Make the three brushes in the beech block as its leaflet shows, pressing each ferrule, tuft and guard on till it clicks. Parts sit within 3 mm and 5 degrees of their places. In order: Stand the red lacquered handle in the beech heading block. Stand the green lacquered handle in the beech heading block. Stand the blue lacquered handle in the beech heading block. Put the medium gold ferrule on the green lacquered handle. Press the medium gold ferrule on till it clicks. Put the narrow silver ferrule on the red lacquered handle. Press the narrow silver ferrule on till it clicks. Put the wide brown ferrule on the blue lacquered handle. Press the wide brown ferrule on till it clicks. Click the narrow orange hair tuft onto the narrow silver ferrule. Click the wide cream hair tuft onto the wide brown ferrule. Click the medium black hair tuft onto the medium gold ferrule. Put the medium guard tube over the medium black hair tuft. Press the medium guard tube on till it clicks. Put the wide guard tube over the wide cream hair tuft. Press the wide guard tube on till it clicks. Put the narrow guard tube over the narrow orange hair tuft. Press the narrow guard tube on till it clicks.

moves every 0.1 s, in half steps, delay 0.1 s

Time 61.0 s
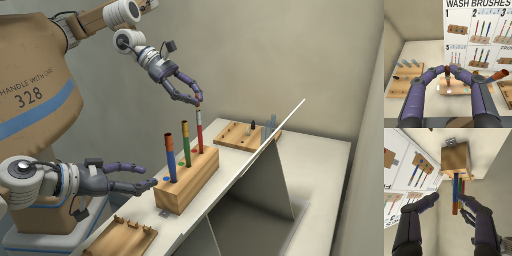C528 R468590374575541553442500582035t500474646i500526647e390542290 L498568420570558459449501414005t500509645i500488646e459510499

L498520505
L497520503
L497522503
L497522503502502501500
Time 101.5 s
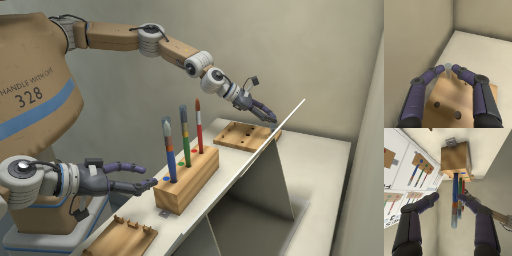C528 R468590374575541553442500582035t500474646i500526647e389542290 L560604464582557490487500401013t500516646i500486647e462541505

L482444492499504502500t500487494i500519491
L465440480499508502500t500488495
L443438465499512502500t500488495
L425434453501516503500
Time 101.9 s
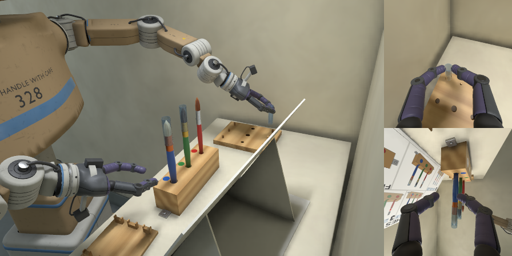C528 R468590374575541553442500582035t500474646i500526647e389542290 L555593461581557486484500401010t500514645i500488646e461533511

L415428446501520503500i500518492
L411426444501522503500
L412426443501522503500
L412426443501520503500
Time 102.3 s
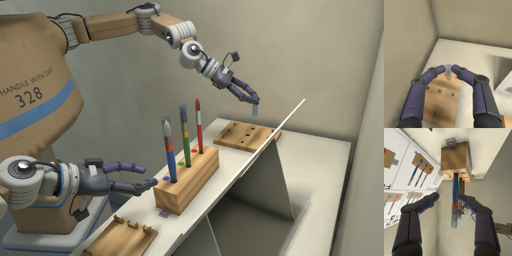C528 R468590374575541553442500582035t500474646i500526647e389542290 L540581451578558477472500404010t500514645i500488646e460525516

L410426442499520502500
L410426442499522502500
L412426443502522501500
L410424442500520500500
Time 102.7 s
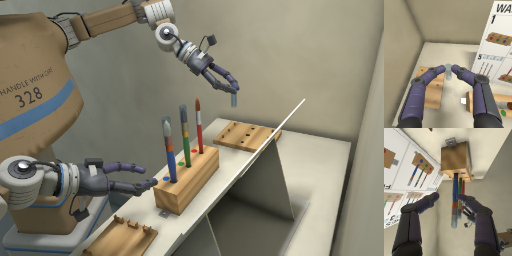C528 R468590374575541553442500582035t500474646i500526647e390542290 L520564437573558464456500410010t500514645i500488646e458513515

L410426442500520500500
L418432448500518500500
L430440455500516500500
L449464468500512500500
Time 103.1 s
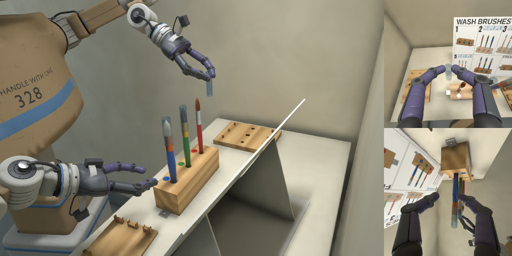C528 R468590374575541553442500582035t500474646i500526647e390542290 L503550425569557455445500417010t500514645i500488646e456503509

L468494483499510502500
L486508496
L495506502
L497500501500502500500
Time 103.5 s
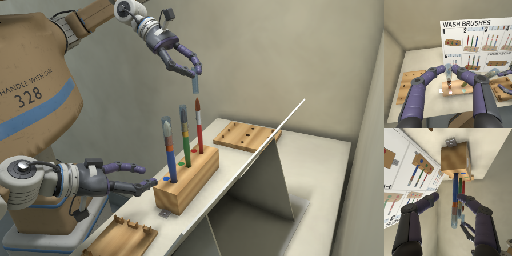C528 R468590374575541553442500582035t500474646i500526647e390542290 L498549422566558451440500420010t500514645i500488646e456503509

hold
hold
hold
L498506504498500499500
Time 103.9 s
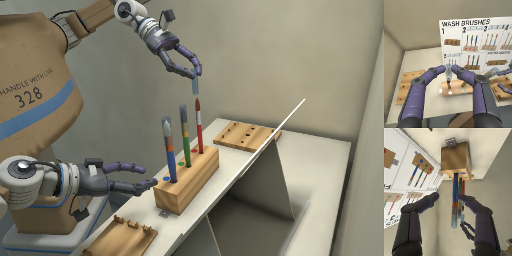C528 R468590374575541553442500582035t500474646i500526647e390542290 L498549421565558451440500420010t500514645i500488646e456503509

L500514504
L501520503499500497500
L499526502
L498544499
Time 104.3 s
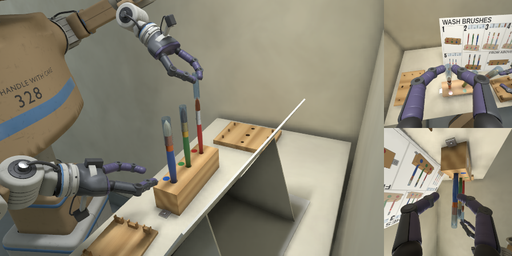C528 R468590374575541553442500582035t500474646i500526647e390542290 L498554421566557450440500420010t500514645i500488646e457506509

L499556502
L497554501
L499546502
L497524501
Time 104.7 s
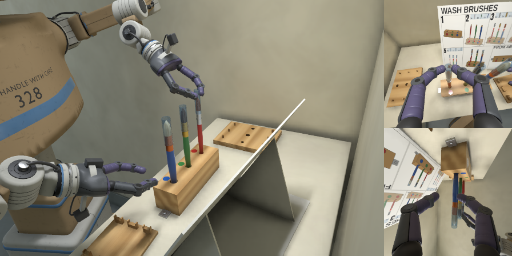C528 R468590374575541553442500582035t500474646i500526647e390542290 L499565421566557450440500420010t500514645i500488646e460514509

hold
L497498503
hold
hold
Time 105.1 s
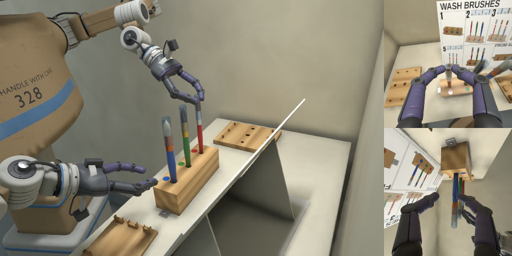C528 R468590374575541553442500582035t500474646i500526647e390542290 L499566421566556450440500420010t500514645i500488646e460515509

Lt500491497i500513495
L497492501t500497499i500505499
L497482503t500501500i500499500
L494474504t500503500i500497500
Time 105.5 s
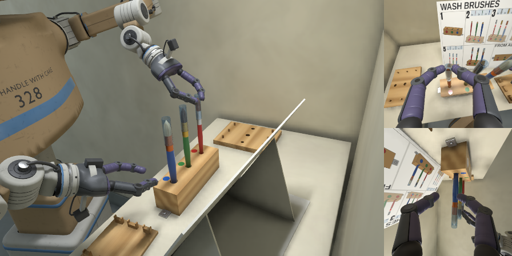C528 R468590374575541553442500582035t500474646i500526647e390542290 L499565421566556450440500420012t500516646i500487647e460514509

L496470505
L497470503
L497480501i500498500
Li500497500
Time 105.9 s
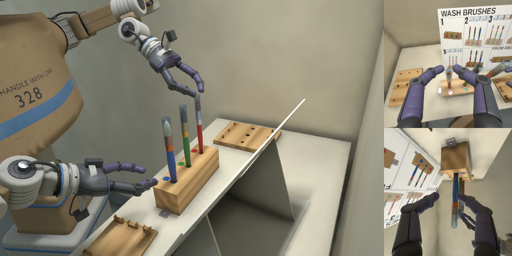C528 R468590374575541553442500582035t500474646i500526647e390542290 L498560421566556450440500420016t500518646i500485646e459511509

Lt500501500
hold
Lt500496500i500505500
Li500505500
Lt500496500i500505500
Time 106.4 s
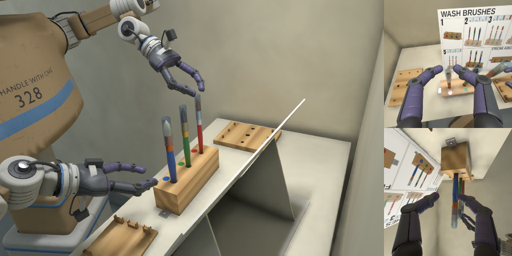C528 R468590374575541553442500582035t500474646i500526647e390542290 L498560421566556450440500420018t500518646i500483647e459510509

Lt500496500i500505500
Lt500496500i500505500
Lt500496500i500505500
Lt500496500i500505500
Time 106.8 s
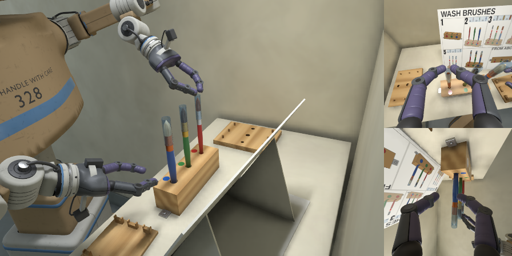C528 R468590374575541553442500582035t500474646i500526647e390542290 L498560421566556450440500420006t500512646i500489647e459510509

Lt500496500i500505500
L498498504t500496500
L498508504t500498499i500504498
L497520503t500497498i500507497e503508499
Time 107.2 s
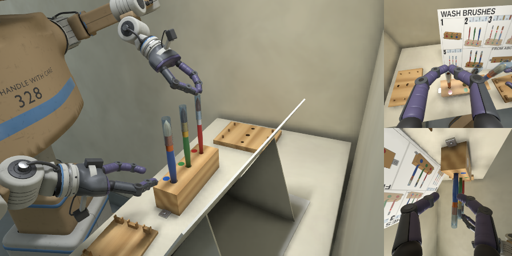C528 R468590374575541553442500582035t500474646i500526647e390542290 L498560421566556450440500420000t500507646i500493647e459511509

L497524503e503510497
L497526503t500491496i500513494e505516498
Lt500485493i500521489
L498524504t500484492i500523487
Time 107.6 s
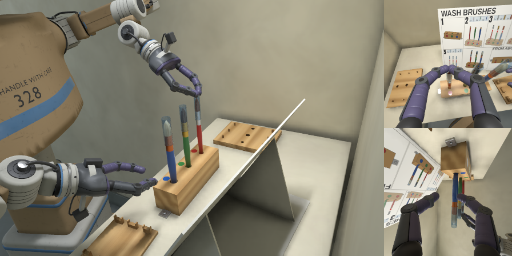C528 R468590374575541553442500582035t500474646i500526647e390541290 L498562421567555450440500420000t500507645i500496645e459512509

Li500523488
hold
L497520503t500485493i500522488
L497500503t500494496i500512493
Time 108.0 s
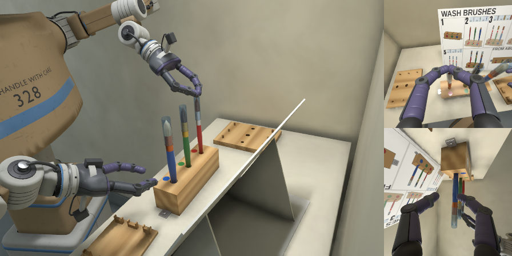C528 R468590374575541553442500582035t500474646i500526647e390541290 L498562421567555450440500420000t500507645i500496645e459512509

L496476505t500510500i500492500
L487438509501500503500t500520501i500478501
L471408520t500519502i500477502
L444416541t500512501
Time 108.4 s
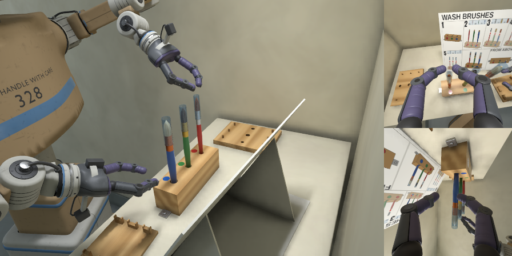C528 R468590374575541553442500582035t500474646i500526647e390541290 L496552423566556450440500420028t500524646i500480646e456504511

L429442556e461436537
L433464555i500497500e458440536
L448476542e465456528
L472488523
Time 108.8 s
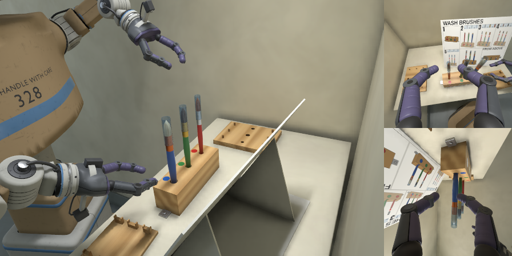C528 R468590374575541553442500582035t500474646i500526647e390541290 L484543432566556450440500420039t500528646i500473647e450494516

L490494508
hold
hold
L497498503
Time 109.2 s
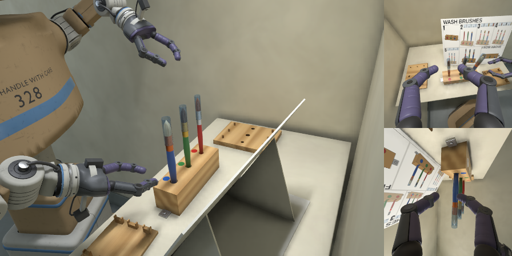C528 R468590374575541553442500582035t500474646i500526647e390541290 L482542433566557450440500420039t500528646i500472647e447491518

hold
hold
hold
hold
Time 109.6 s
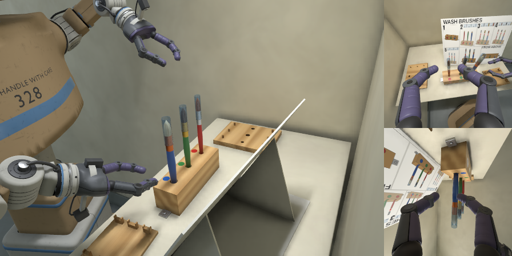C528 R468590374575541553442500582035t500474646i500526647e390541290 L482542433566557450440500420039t500528646i500472647e447491518

hold
hold
